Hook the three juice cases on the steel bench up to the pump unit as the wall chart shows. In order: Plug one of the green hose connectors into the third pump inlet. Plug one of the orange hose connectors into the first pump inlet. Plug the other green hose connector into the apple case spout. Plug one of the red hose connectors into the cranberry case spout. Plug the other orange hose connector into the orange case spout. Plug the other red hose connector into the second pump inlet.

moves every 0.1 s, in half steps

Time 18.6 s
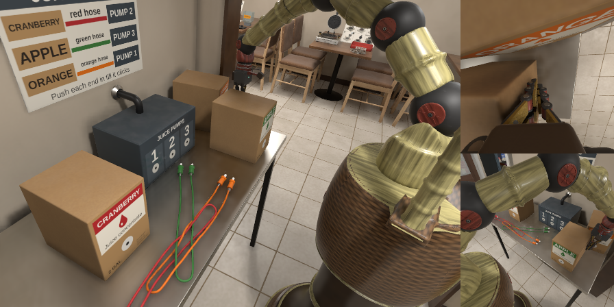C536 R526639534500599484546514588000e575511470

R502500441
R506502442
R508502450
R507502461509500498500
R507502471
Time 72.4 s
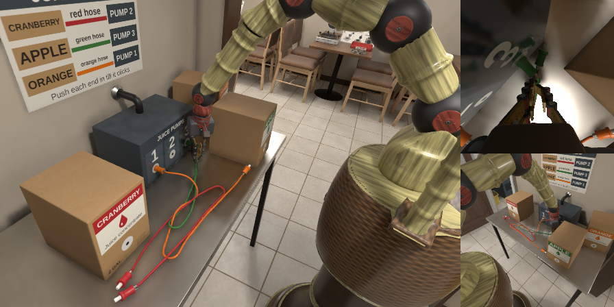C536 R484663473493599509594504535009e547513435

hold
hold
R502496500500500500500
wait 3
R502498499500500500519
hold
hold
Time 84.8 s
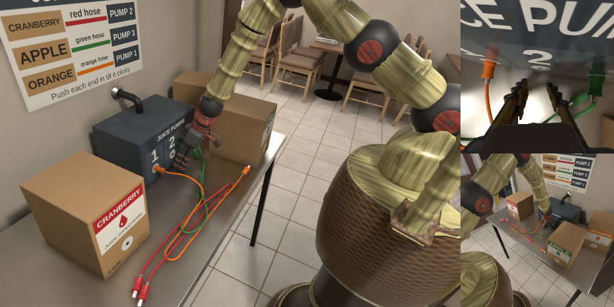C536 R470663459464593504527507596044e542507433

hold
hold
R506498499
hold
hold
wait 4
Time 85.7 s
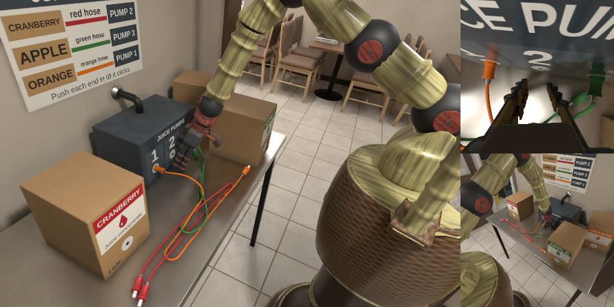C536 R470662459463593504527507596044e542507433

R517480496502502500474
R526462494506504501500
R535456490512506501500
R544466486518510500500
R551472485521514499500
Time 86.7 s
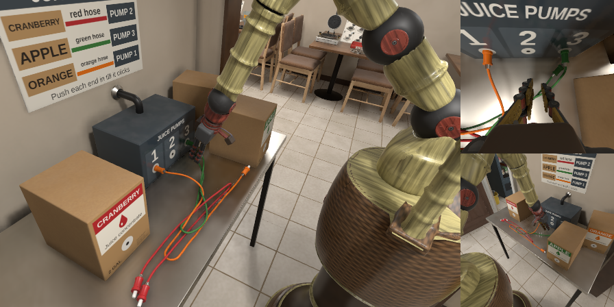C536 R485649456474593527548488587018e548492421

R512502509490516489500
R513496507488518489500
R513490507486520490500
R511494507485524492500
R504498511485530494500
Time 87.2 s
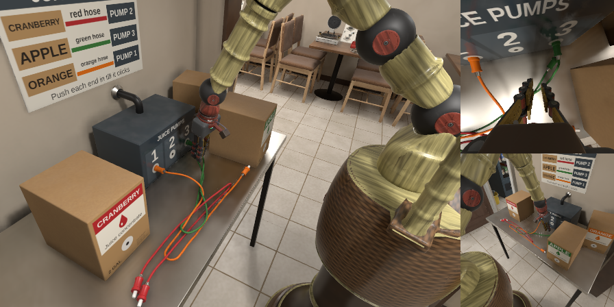C536 R487649459486597520560492580018e548493424

R499498514486534497500
R497496514490536500500
R497496512491536502500
R500496510491534502500
R499496512493532503500
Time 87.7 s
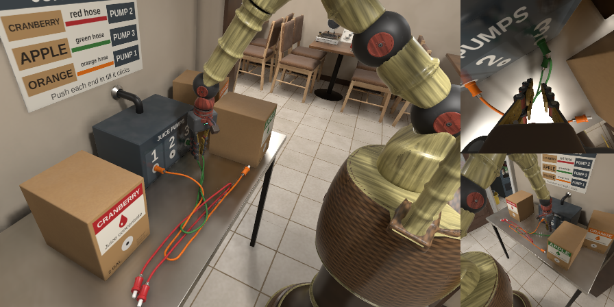C536 R486650462493599512583499556018e547496428

R500496510493528503500
R498496508495524503500
R499496506495520503500
R501498504497512503500
R501496502500506502500
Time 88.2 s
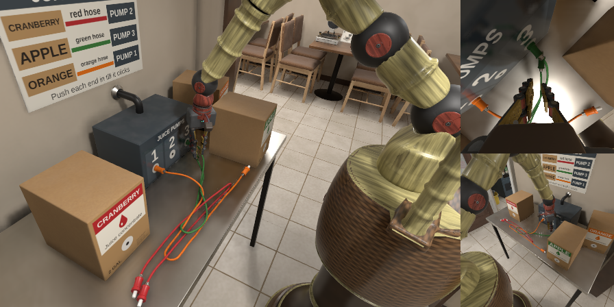C536 R485650464493599509593503538018e547497430

hold
hold
hold
R498514501
R493530503498498501500
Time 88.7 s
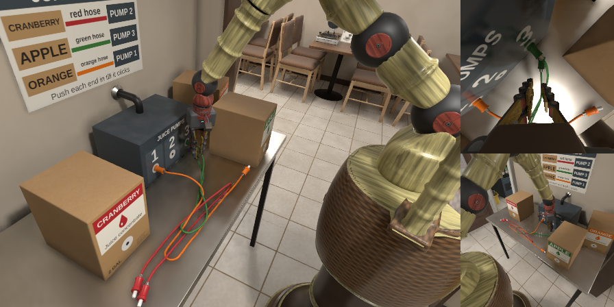C536 R484650464493599509593503537018e547498430

R496536501
R497530503
R501530502
R504528501
R509516504
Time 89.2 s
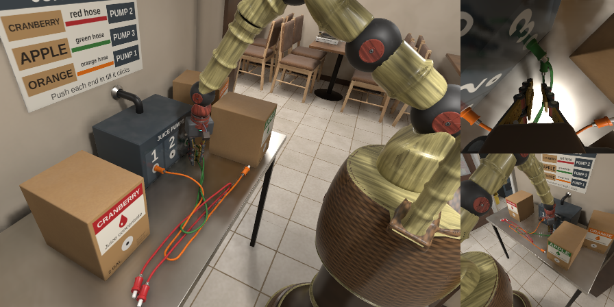C536 R483660465493599508593504538018e543506432

R517504506
R519498507
R517498506
R514504503
R508510502
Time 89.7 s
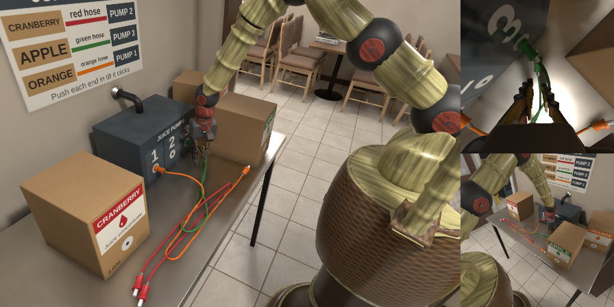C536 R486662467492599508593504538018e544506434

hold
hold
hold
R504498499
hold
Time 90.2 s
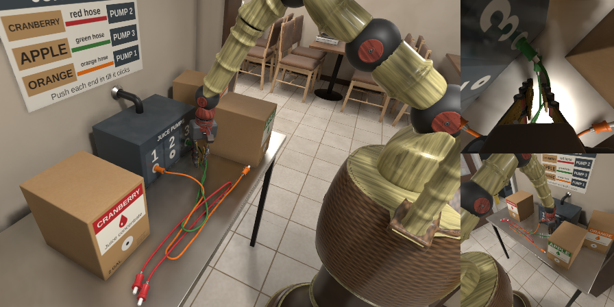C536 R486663467492599508593504538018e543507434

hold
hold
R504498501
R504502501
R504506501
R502496500
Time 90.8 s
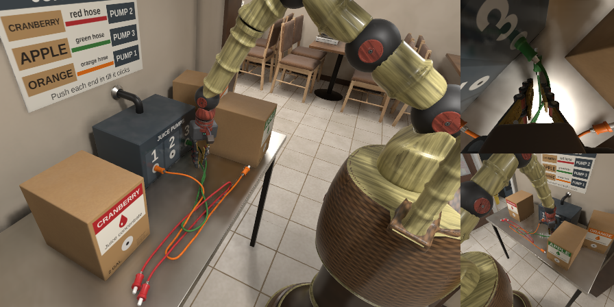C536 R486664467492599508592504538018e543507435

hold
hold
R504498499
hold
hold
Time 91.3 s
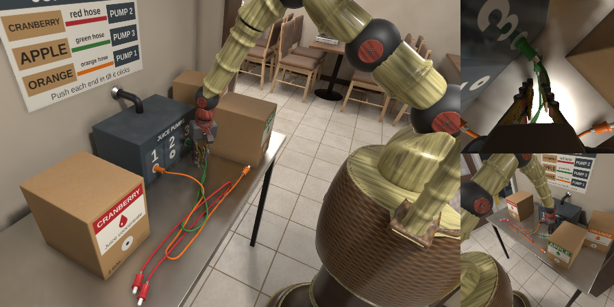C536 R486664467492599508593504538018e543507435

hold
R502498500500500500482
hold
hold
R504498499
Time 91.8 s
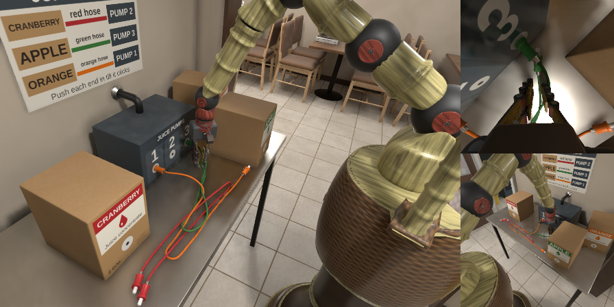C536 R486664467493599508593504538018e543507435

hold
hold
hold
R502496500
hold
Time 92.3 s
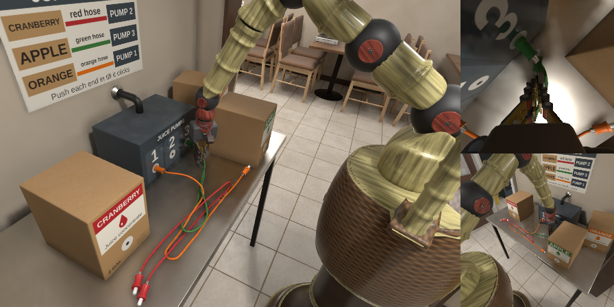C536 R486664467493599508593504538000e543507435

hold
hold
hold
hold
hold
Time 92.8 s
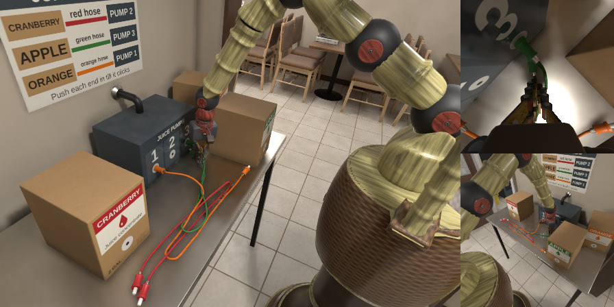C536 R486664467493599508593504538000e543507435

R502494500500500500522
hold
R502494499
R504494499
hold
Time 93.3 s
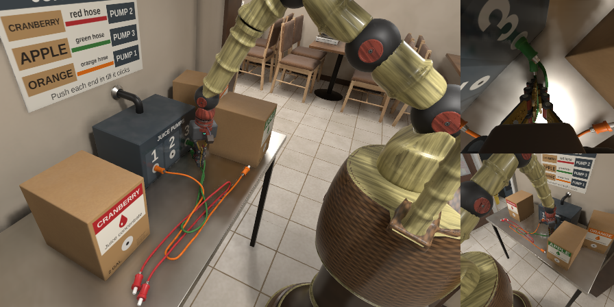C536 R486664467493599508593504538001e543507434

hold
R504500499
hold
R504502501
R502502500
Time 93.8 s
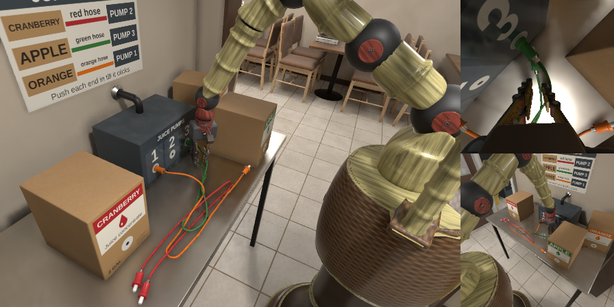C536 R486664467493599508593504538022e543507435

hold
hold
R503500503495500497500
R501500502489500495500
R501500502491500496500
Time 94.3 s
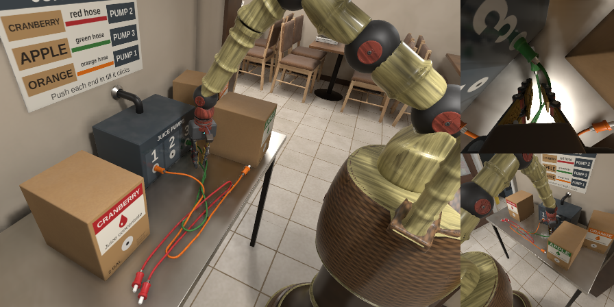C536 R486664467494600506593503538022e543509436

R502500500494500499500
hold
hold
hold
R504500499500500500478
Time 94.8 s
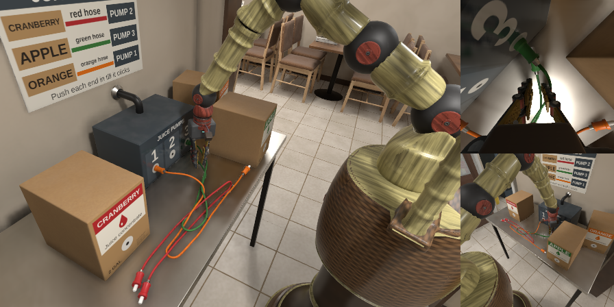C536 R486664467496600502593503538022e543509437

hold
R502502500
hold
hold
hold
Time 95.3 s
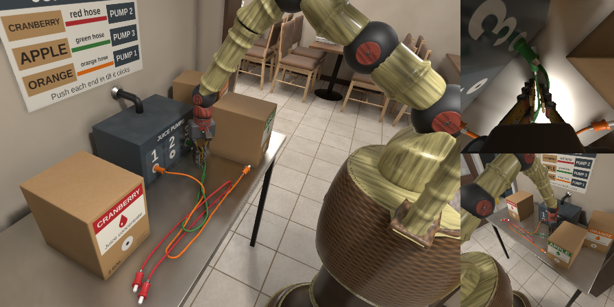C536 R486665467496600502593503538005e543510437

hold
hold
hold
hold
hold
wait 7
